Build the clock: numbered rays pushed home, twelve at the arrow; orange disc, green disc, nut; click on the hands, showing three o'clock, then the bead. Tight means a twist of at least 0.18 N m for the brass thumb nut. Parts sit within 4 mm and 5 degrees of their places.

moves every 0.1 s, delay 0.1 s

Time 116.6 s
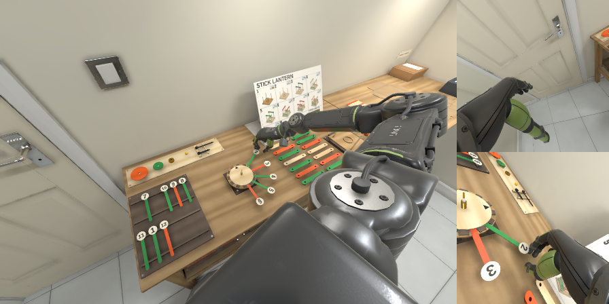C548 R539642386494600503414493550018t515530624i524563625m506563625r490540566l479539559e599552324 L360563206499600500566501425096t515512623i521394624m504394625r487393622l472396602e405568143 E459548

hold
R498500496i501500501
R497499494
R496499492
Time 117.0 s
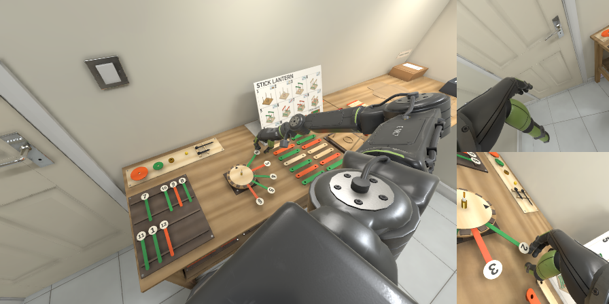C548 R539642386494600504414493551018t515530624i524563625m506563625r490540566l479539559e600552324 L360563206499600500566501425096t515512623i521394624m504394625r487393622l472396602e405568142 E459548

R494500491
R493500490i501501500
R493499490
R495499491i501502500
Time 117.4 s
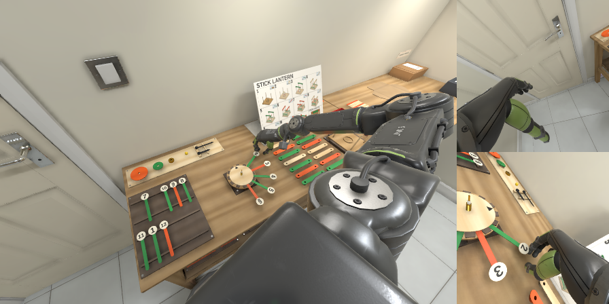C548 R538642383494600504414493551018t515530624i524562625m506563625r490540566l479539559e600552323 L360563206499600500566501425096t515512623i521394624m504394625r487393622l472396602e405568142 E459548

R496500492
R496500494
hold
R497500495
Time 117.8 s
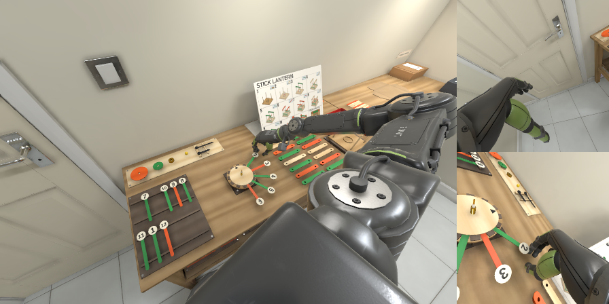C548 R537642382494600504415493552018t515530624i523563625m506563625r490540566l479539559e601551323 L360563206499600500566501425096t515512623i521394624m504394625r487393622l472396602e405568142 E459548

Ri501502501
hold
R497499495
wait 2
R498500497
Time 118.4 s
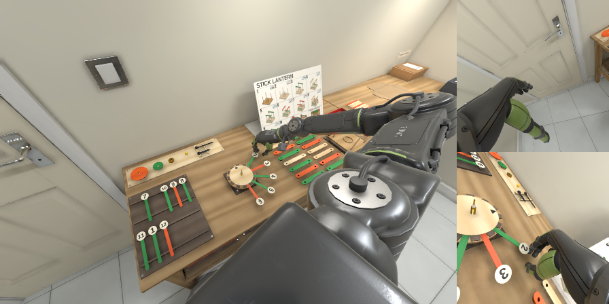C548 R537642382494600504415493552018t515530624i523564626m506563625r490540566l479539559e601551323 L360563206499600500566501425096t515512623i521394624m504394625r487393622l472396602e405568142 E459548

R500500499i502501500
R501500501
R501499502
R501497502
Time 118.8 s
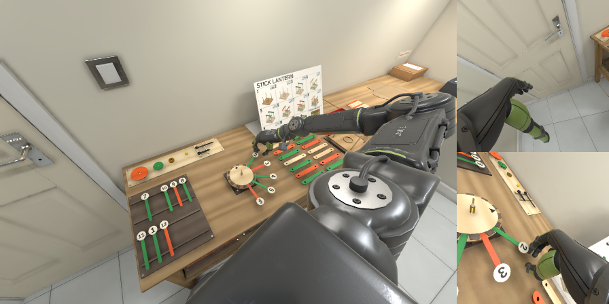C548 R538642383494600503414493551019t515530624i525564626m506563625r490540566l479539559e601552323 L360563206499600500566501425096t515512623i521394624m504394625r487393622l472396602e405568143 E459548

R500493501
R500483500i499500500
R499474499i499499500
R494471494500498500500i499499500
